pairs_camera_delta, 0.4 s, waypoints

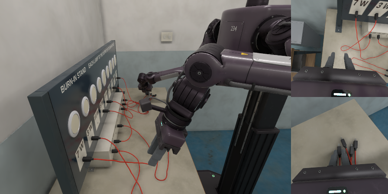R 18 -31 1371, 20 53 82, 93 16 -33, 12. L 20 164 440, -40 83 38, -3 -43 90, 30. Base. Camera 596, -1 -90 -43

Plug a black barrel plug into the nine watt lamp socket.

R: position x=-30 y=-54 z=-48 rotation rx=-0.2 ry=-23.7 rz=-11.4 grip=-12 | L: position x=+1 y=+0 z=-1 grip=-1 | base forward=+0 left=+0 turn_left=+0.0
